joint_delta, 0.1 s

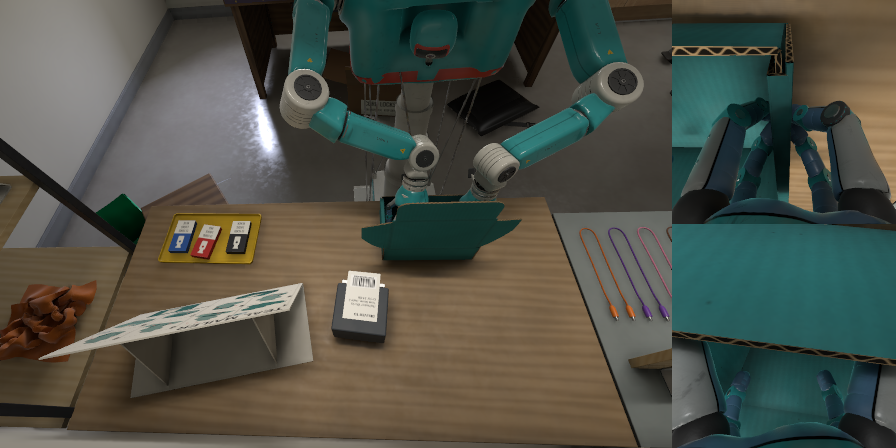R joints 74 24 -94 90 48 -73 46, 487 -82 37, 42 -11 -90, 64 74 20, 97, tips 0 -54 124, 57 0 123, 0 57 123, -58 0 123. L joints 62 25 -72 81 62 -77 20, 483 83 38, 11 -3 -99, -68 73 -9, 10, tips 0 11 121, 12 0 123, 0 -12 123, -12 0 122. Torso joints 506. Base. Camera 935 -213 810, -52 -6 -85, 0 100 -7

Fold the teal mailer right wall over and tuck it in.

R502503492500497489497516t500485497i500500500m500500500r500500500 L499503495495500496488491t500478484i466500470m500535470r534500471
